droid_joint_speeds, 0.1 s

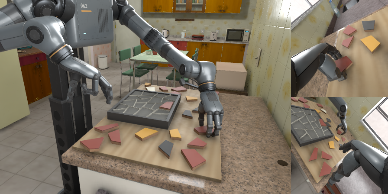R joints -29 59 20 139 72 -67 -12, 397 -333 177, -1 -1 -100, 80 59 -1, 96, tips 17 -13 122, 29 106 123, 6 107 125, -13 40 67. L joints 57 8 -53 46 58 -43 -10, 697 -50 29, 0 -1 -100, -67 74 -1, 60, tips 16 -9 123, 27 -85 125, 6 -86 125, -13 -40 67. Torso joints 881. Base. Camera 846 -752 414, -47 80 -36, 86 51 2

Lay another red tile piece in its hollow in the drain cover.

[0.00, 0.00, 0.00, 0.00, 0.00, 0.00, 0.00, 0.00, 0.000, 0.000, 0.000, 0.000, 0.000, 0.000, 0.000, 0.000, 0.000, 0.000, 0.000, 0.000, 0.01, -0.01, 0.00, -0.01, 0.00, 0.00, 0.00, 0.49, 0.000, -0.010, 0.000, 0.000, 0.010, 0.000, 0.000, 0.012, 0.000, 0.000, 0.000, 0.000, 0.000, 0.000, 0.000, 0.00]
